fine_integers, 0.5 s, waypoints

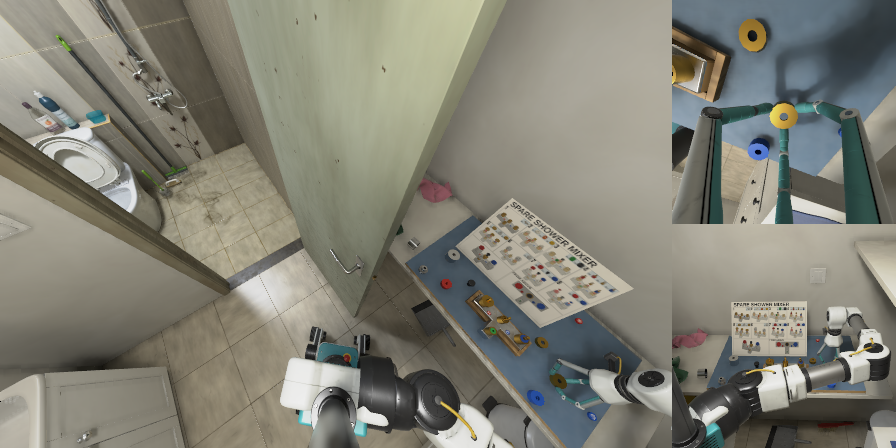R 132 -755 905, 0 0 -100, -77 -63 0, 37, tips 0 -25 198, 21 13 199, -22 13 199. Base. Camera 87 -3 1833, 50 8 -86, 15 -99 -1
13177,-75469,90539,-28364,13441,-59,3731,0,-2510,19792,2127,1261,19851,-2186,1280,19884,0,0,0

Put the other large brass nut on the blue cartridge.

14460,-74233,94386,-30281,8202,-28,2254,0,-468,19157,-540,-386,18803,795,-428,18685,1,19,0
